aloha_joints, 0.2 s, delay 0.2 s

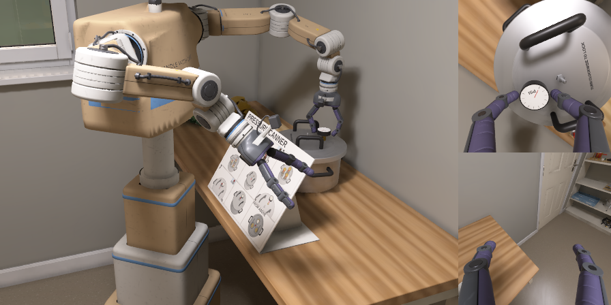R joints 113 65 -122 125 -43 -45 -131, 508 -377 330, 82 -7 -57, -10 -99 -2, 126, tips 0 -75 146, 0 74 147. L joints 95 30 -113 65 -73 12 120, 476 340 186, 0 0 -100, -100 10 0, 53, tips 0 35 146, 0 -34 146. Torso joints 657. Base. Camera 641 -1278 801, -28 87 -40, 95 31 1
[1.660, 0.528, -1.971, 1.131, -1.278, 0.215, 2.093, 0.42, 0.000, 0.035, 0.146, 0.000, -0.034, 0.146, 1.980, 1.139, -2.129, 2.173, -0.747, -0.782, -2.278, 1.00, 0.000, -0.075, 0.146, 0.000, 0.074, 0.147, 0.657, 0.000, 0.000, 0.000]

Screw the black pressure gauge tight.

[1.630, 0.531, -1.919, 1.106, -1.304, 0.187, 2.711, 0.42, 0.000, 0.035, 0.146, 0.000, -0.034, 0.146, 1.973, 1.140, -2.131, 2.172, -0.735, -0.787, -2.286, 1.00, 0.000, -0.074, 0.146, 0.000, 0.074, 0.147, 0.659, 0.000, 0.000, 0.000]
